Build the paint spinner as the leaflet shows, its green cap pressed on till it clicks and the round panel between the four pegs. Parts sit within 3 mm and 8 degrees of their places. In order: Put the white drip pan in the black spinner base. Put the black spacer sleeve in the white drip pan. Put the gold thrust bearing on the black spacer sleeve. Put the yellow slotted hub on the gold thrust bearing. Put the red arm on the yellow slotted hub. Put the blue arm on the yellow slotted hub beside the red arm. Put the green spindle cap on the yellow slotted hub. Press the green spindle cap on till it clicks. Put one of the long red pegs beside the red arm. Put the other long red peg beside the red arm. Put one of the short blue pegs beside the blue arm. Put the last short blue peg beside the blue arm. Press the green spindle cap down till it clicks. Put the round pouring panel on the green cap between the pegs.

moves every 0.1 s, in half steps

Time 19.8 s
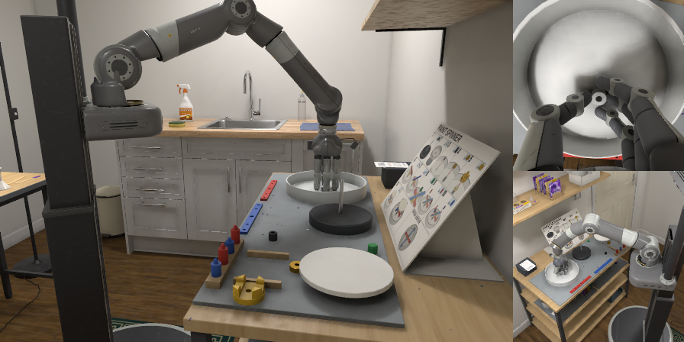C515 R558597565500600498487498401024t500476674i530504676m500523678r470504676e484460562

R497492498
R496480500m500493498
R496466503t500506499i500499500m500492498r500499500
R496450503
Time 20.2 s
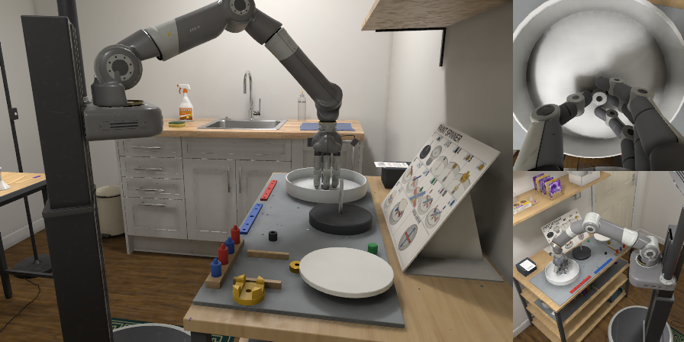C515 R558593564500600498487497401023t500477674i530503676m500524678r470503676e483458562

R497436501
R501428494t500506498i500499500m500490497r500499500
R502424488
R506422485i500499500r500499500
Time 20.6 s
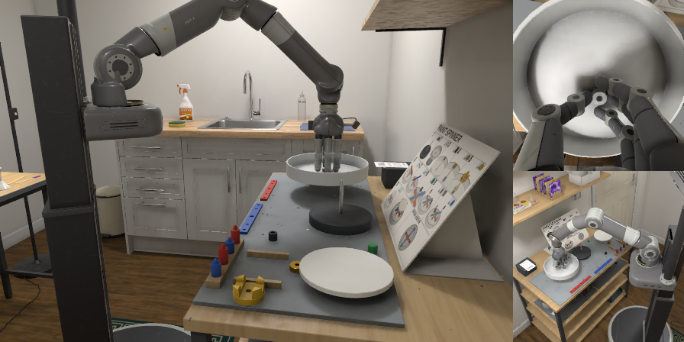C515 R558578563500600498487498401023t500477675i530503676m500524678r470502676e478448561

R507426483i500499500r500499500
R507440483t500507498
R506452485
R504468489
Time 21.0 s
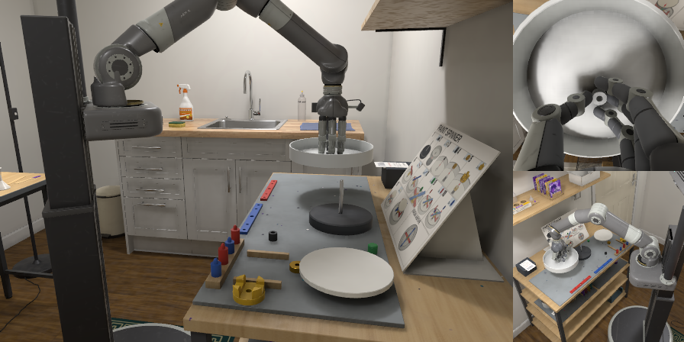C515 R561564559500600498487498401023t500478675i530502676m500524678r470502676e475442558

R499482493
R498492499
hold
hold
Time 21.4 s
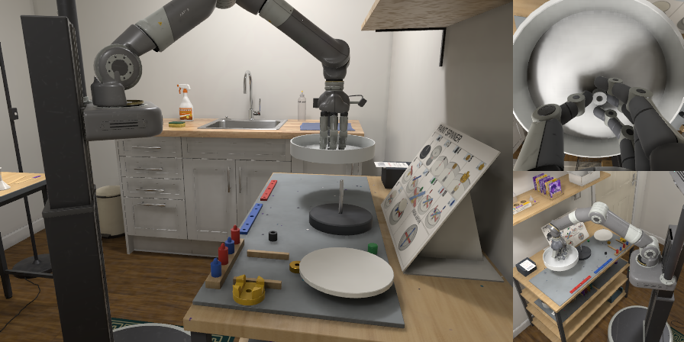C515 R561561558499600497487497401023t500478675i530502676m500524678r470502676e474441557

hold
R495498493
R495498484
R494500469
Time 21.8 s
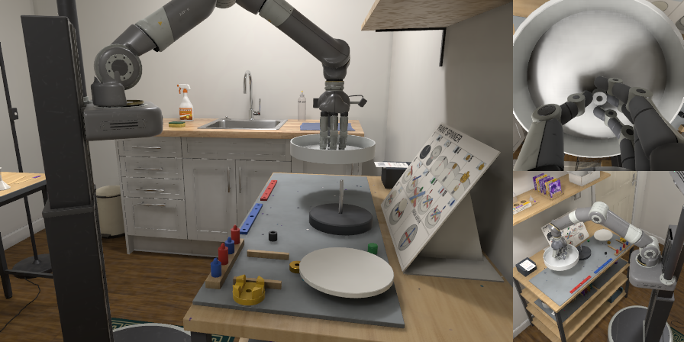C515 R561561556500600497487497401023t500478675i530502676m500524678r470502676e474441557

R491502454
R491500433
R490498419
R489500409e515496449
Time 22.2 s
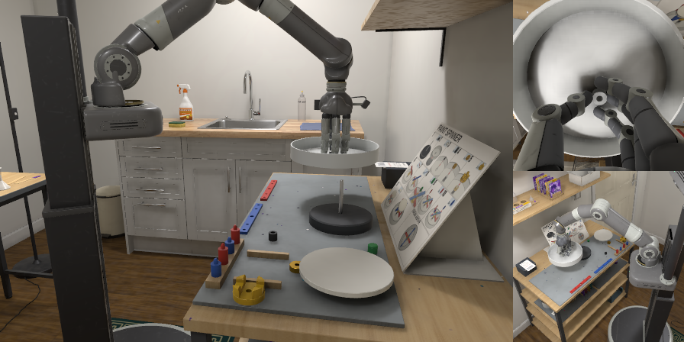C515 R560562542499600497487497401023t500478675i530502676m500524678r470502676e475439550

R490500403e515498444
R489500400e514504446
R487500399497500501500e515506449
R487500404e514508450
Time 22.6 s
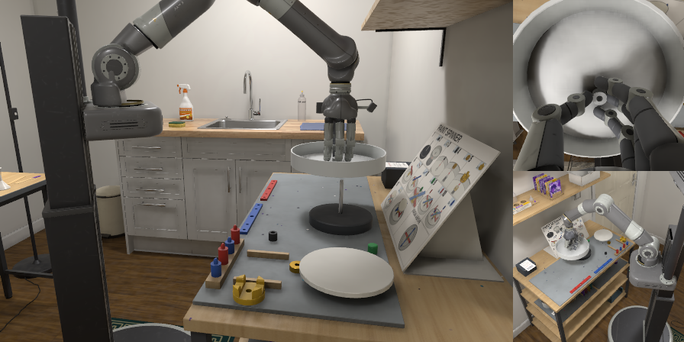C515 R558562523499600497487497401023t500478675i530502676m500524678r470502676e476437539

R488500406
R489500416
R491498429
R492502448
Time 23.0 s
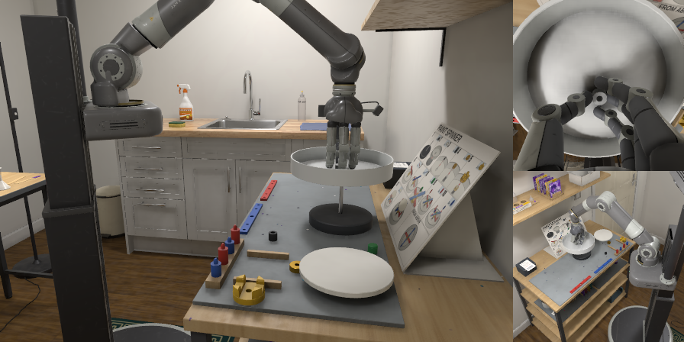C515 R556562501499600497487497401023t500478675i530502676m500524678r470502676e477437530

R493506464
R496510479t500506498i500499500m500489497r500499500
R496510491
R497506498
